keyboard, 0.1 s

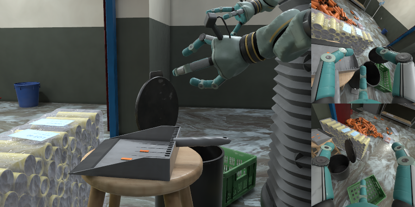R 261 -74 1304, -89 42 -20, -9 27 96, 142, tips 0 -82 147, 71 41 147, -71 41 147. L 73 61 725, -73 30 61, 6 -86 50, 60, tips 0 44 146, 31 -18 146, -30 -18 146. Camera 722, 0 19 98, 100 0 0

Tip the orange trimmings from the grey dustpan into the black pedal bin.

L> f10 s3 i2 q4 l2 x14 thumb 0 -11 -2 index -12 7 -3 middle 12 7 -3
